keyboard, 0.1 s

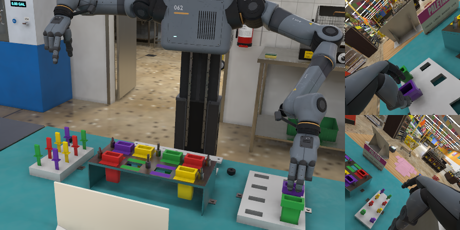R -369 252 1203, 0 100 0, -25 0 -97, 71, tips 17 -13 122, 29 105 124, 6 44 75, -13 40 67. L 365 512 875, 1 100 0, 32 0 95, 44, tips 16 -16 124, 26 -77 124, 6 -77 124, -13 -40 67. Base. Camera 622, 1 35 94, 100 -4 0

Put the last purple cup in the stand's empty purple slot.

L> f4 s1 x8 thumb 0 -2 0 index 0 2 0 middle 0 3 0
